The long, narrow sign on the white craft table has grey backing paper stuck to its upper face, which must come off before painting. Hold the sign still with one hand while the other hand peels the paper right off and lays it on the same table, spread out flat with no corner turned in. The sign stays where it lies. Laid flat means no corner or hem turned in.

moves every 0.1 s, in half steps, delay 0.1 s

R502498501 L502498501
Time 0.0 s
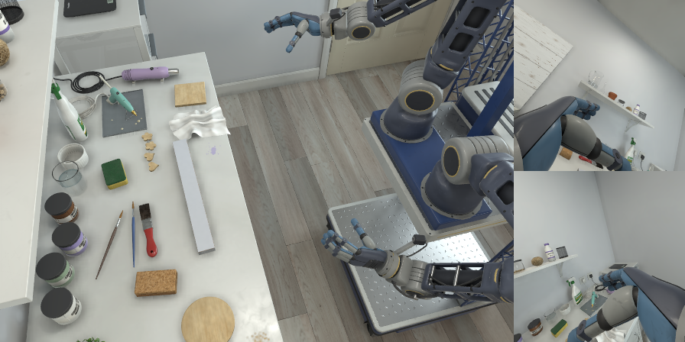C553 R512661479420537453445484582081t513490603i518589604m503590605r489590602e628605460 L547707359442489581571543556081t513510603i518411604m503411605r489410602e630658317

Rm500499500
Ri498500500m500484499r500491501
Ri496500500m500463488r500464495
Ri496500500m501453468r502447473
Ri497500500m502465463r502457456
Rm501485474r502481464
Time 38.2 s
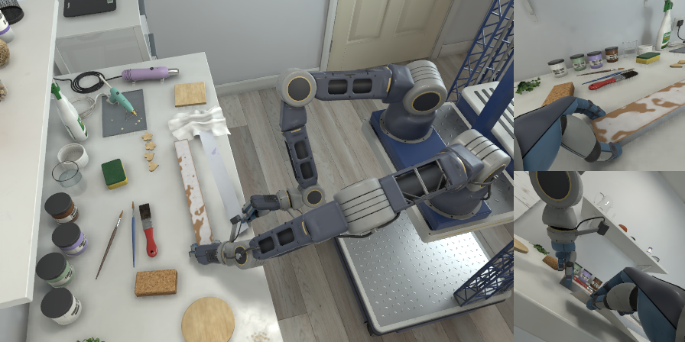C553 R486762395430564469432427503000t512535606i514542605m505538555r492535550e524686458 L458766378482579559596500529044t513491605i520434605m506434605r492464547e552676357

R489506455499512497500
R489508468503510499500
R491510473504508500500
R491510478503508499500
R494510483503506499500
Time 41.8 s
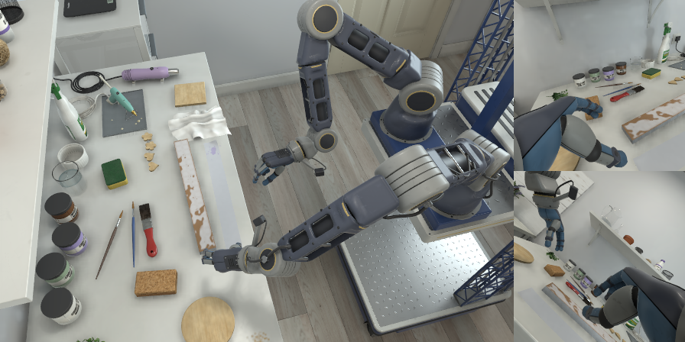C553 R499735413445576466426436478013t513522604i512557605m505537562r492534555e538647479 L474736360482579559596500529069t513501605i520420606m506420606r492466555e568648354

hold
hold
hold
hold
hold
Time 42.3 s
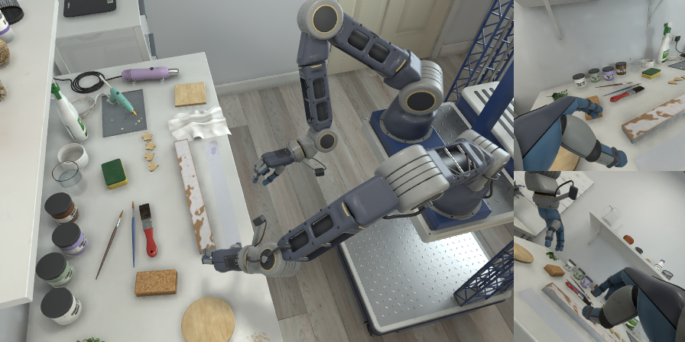C553 R499735413445576466426436478013t513522604i512557605m505537562r492534555e538647479 L474736360482579559596500529069t513501605i520420606m506420606r492466555e568648354

hold
hold
hold
hold
hold
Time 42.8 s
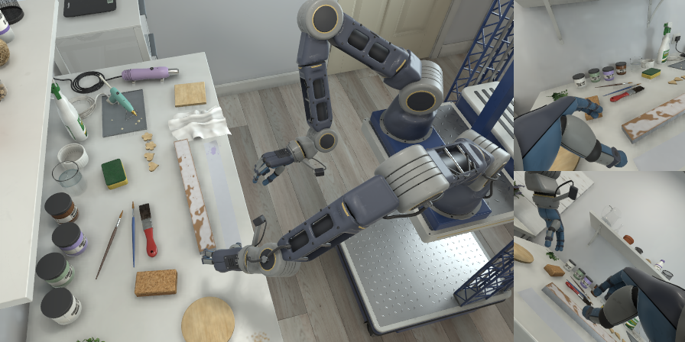C553 R499735413444576466426436478013t513522604i512557605m505537562r492534555e538647479 L474736360482579559596500529069t513501605i520420606m506420606r492466555e568648354

done
